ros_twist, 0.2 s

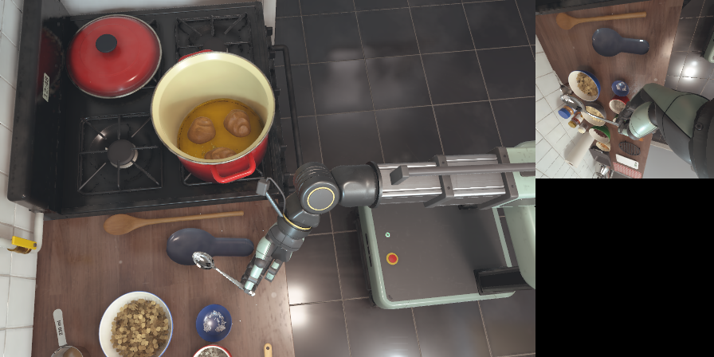R 766 138 244, 59 81 -4, 3 -8 -100, 0, tips 14 40 124, 24 49 125, 5 52 125, -11 43 56. Camera 739 177 1059, -4 -29 -96, -100 10 1

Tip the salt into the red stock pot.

twist: {linear: {x: -0.010, y: -0.271, z: 0.093}, angular: {x: 0.06, y: 0.06, z: -0.35}}
gripper: {position: 0.000}
thumb: {thumb_x: 0.000, thumb_y: 0.000, thumb_z: 0.000}
index: {index_x: 0.000, index_y: 0.000, index_z: 0.000}
middle: {middle_x: 0.000, middle_y: 0.000, middle_z: 0.000}
ring: {ring_x: 0.000, ring_y: 0.000, ring_z: 0.000}
